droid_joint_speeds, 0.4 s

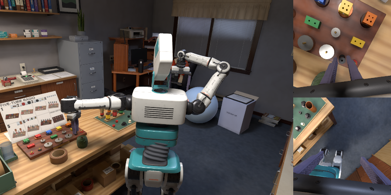R joints 148 35 -108 102 -42 99 -117, 341 -150 406, 0 0 -100, 0 -100 0, 128. L joints 81 121 -98 106 -90 73 -110, 179 612 59, 0 0 -100, 100 -8 0, 32. Torso joints 380. Base. Camera -1086 44 884, 93 3 -37, 5 -100 5

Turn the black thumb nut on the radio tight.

[-0.01, 0.01, -0.01, 0.02, -0.01, -0.02, 0.01, 0.00, 0.04, -0.01, -0.04, -0.01, -0.02, 0.00, 2.06, 0.75, 0.008, 0.000, 0.000, 0.000]
